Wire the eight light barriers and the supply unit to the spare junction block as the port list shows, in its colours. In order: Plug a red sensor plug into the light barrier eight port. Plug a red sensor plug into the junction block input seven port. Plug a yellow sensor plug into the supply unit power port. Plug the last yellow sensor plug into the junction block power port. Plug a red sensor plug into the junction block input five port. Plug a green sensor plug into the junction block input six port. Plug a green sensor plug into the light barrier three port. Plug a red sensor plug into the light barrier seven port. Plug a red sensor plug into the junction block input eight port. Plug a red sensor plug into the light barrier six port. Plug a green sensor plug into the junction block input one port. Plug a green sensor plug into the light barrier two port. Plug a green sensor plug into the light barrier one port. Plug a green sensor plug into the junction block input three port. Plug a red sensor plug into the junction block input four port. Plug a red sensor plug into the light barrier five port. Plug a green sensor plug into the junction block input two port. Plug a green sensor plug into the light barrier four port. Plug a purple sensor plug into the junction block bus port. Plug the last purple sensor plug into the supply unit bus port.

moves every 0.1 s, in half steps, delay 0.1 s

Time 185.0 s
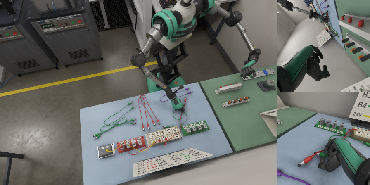C563 R582795372548586514531499405011t518530606i517569607m506543574r490540566l478539559e492705421 L702741404516517403599500516015t517474606i518433607m506457574r490460566l479461560e687704525

Rt500502500
Ri500501501
Rt500500501
Rt500501499i500498500m500500499r500500499
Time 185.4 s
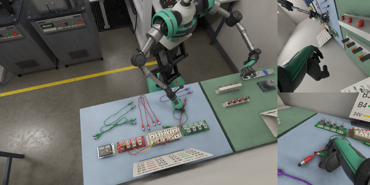C563 R582795372548587514531499405010t518531606i518569607m506543574r490540566l478539559e492705421 L702741404516517403599500516015t517474606i518433607m506457574r490460566l479461560e687704525

Rt500505497i501493498m500500497r500500497l501500498
Rt500510495i501489496
Rt500510496i501489497m500500497r500500497l501501497
Rt501508497i501492498m500500497r500500497
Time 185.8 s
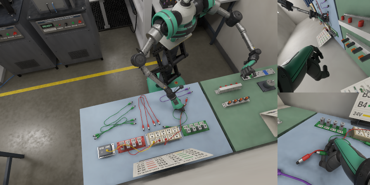C563 R582796372548587514530499405001t518536603i518563604m506543571r490540563l479540557e492705421 L702741404516517403599500516015t517474606i518433607m506457574r490460566l479461560e687704525

Rt501507498i501493499m500500497r500500497l500500498
Rt500507497i501492498m500500497r500500497l500500498
R500506503t500508497i501491498m500500497r500500497l500500498
Rt500509496i501490497m500500497l500501498
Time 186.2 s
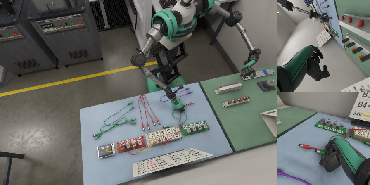C563 R582796372548587514530499405000t519537604i518562605m506543567r490540560l479540554e492705421 L702741404516517403599500516015t517474606i518433607m506457574r490460566l479461560e687704525

Rm500500497r500501497l500501498
Rt501510495i502490497m500501498l500501498
Rm500501498l500501498
Rr499501499
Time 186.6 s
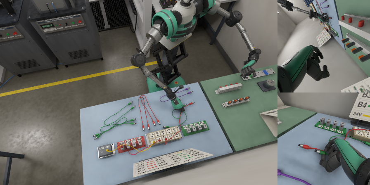C563 R582796371548587514530499405000t519538605i519562606m506544564r490541557l478541552e492705421 L702741404516517403599500516015t517474606i518433607m506457574r490460566l479461560e687704525

hold
R501506504
R500504503i501489496m500501499r500502499
R497502503
R489498499
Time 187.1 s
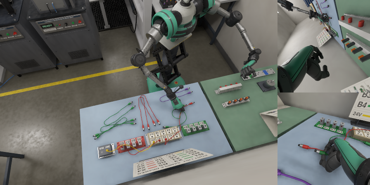C563 R582795372548587515530499405001t519537605i518562606m506545562r490543556l478542551e492705421 L702741404516517403599500516015t517474606i518433607m506457574r490460566l479461560e687704525

R475494496
R468490491
R464488489t500511494i502489495
R468478491
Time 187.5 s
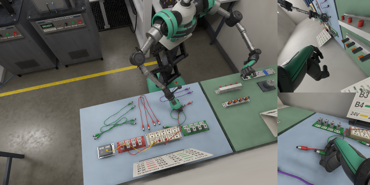C563 R576794370548587515530500405001t519537605i518561607m506545562r490543556l478542551e489701422 L702741404516517403599500516015t517474606i518433607m506457574r490460566l479461560e687704525

R475462493
R485452495
R490456498
R494470500
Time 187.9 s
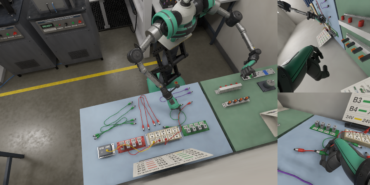C563 R572786369548587515530500405001t518537606i518561607m506545562r490543556l478542551e486693422 L702741404516517403599500516015t517474606i518433607m506457574r490460566l479461560e687704525

hold
hold
R501500501
hold
R505496503500498500500
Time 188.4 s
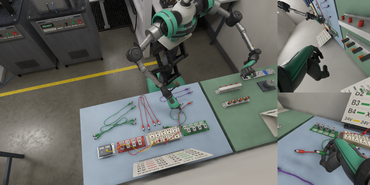C563 R572784369548587515530500405001t518537606i518561607m506545562r490543556l478542551e485692422 L702741403516517403599500516015t517474606i518433607m506457574r490460566l479461560e687704525

R514492506500496503500
R529484512498492507500
R547476522497488511500
R564466529494484514500
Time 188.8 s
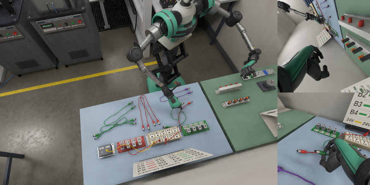C563 R576782370544588516534500406001t518537606i518561607m506545562r490543556l478542551e486692421 L702741403516517403599500516015t517474606i518433607m506457574r490460566l479461560e687704525

R575458535493480517500
R579454537492478518500
R582454537492478518500e537512475
R580452536489480518500e543512473
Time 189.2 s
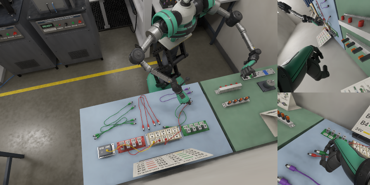C563 R591774378531594517547500412001t518537606i518561607m506545562r490543556l478542551e492694417 L702741404516517403599500516015t517474606i518433607m506457574r490460566l479461560e687704525

R580450536489478518500
R579452537491478516500
R577448535489478515500
R575446535486480515500
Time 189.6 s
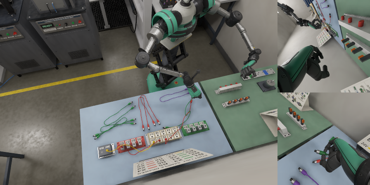C563 R607764385517598513560500420001t518537606i518561607m506545562r490543556l478542551e503697412 L702741403516517403599500516015t517474606i518433607m506457574r490460566l479461560e687704525

R575442535486480515500
R575440535486478515500
R573440534486478515500e576492475
R570438534485478513500
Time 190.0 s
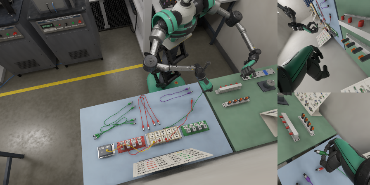C563 R622752392505600505572500430001t518537606i518561607m506545562r490543556l478542551e518698406 L702741403516517403599500516015t517474606i518433607m506457574r490460566l479461560e687704525

R568434531485480513500
R566432532484480512500
R565430531484478512500
R562428530484478509500
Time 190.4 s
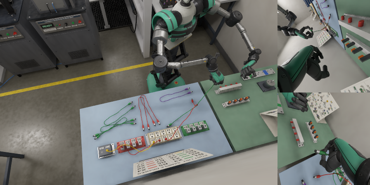C563 R635739398496600494581500442001t518537606i518561607m506545562r490543556l478542551e534695404 L702741403516517403599500516015t517474606i518433607m506457574r490460566l479461560e687704525

R558424529484478509500
R554420527482480510500
R552418526481480509500e566454505
R548420524483480508500e558452507
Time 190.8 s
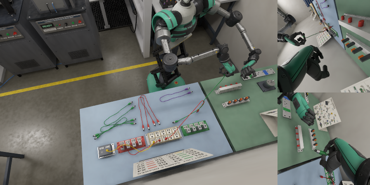C563 R647723403490598481589500455001t518537606i518561607m506545562r490543556l478542551e549687404 L702741403516517403599500516015t517474606i518433607m506457574r490460566l479461560e687704525

R541426522484480506500e552456510
R532440517488484505500e538468509
R521458511491490502500e525476507
R510476505494494503500
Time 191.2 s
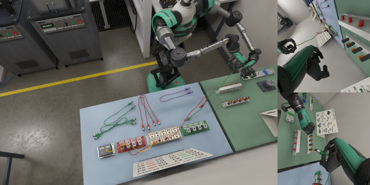C563 R655709406489595470594500466001t518537606i518561607m506545562r490543556l478542551e557680406 L703741404516517403599500516015t517474606i518433607m506457574r490460566l479461560e687704525

R503490503497498500500
hold
R499500499
hold
